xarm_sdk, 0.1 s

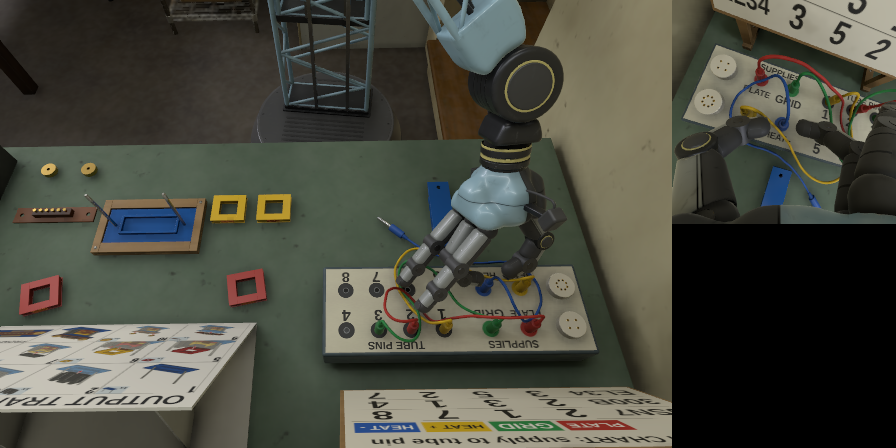R 882 385 101, 55 13 -82, 37 -93 9, 31, tips 0 -29 158, 30 123 159, 0 25 160, -30 124 158. Camera 1130 192 678, -48 -7 -88, -12 99 -2
arm.set_servo_cartesian([881.8, 384.8, 100.8, 173.5, -33.9, 25.3])
arm.set_gripper_position(174)
arm.move_thumb(0.0, -29.3, 158.3)
arm.move_index(30.3, 122.7, 158.9)
arm.move_middle(0.0, 25.2, 160.2)
arm.move_ring(-30.3, 124.1, 157.5)

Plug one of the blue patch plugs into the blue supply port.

arm.set_servo_cartesian([859.9, 374.5, 131.3, 173.8, -32.1, 24.6])
arm.set_gripper_position(178)
arm.move_thumb(0.0, -30.3, 158.3)
arm.move_index(30.3, 124.7, 156.8)
arm.move_middle(0.0, 24.9, 160.1)
arm.move_ring(-30.3, 124.8, 156.7)
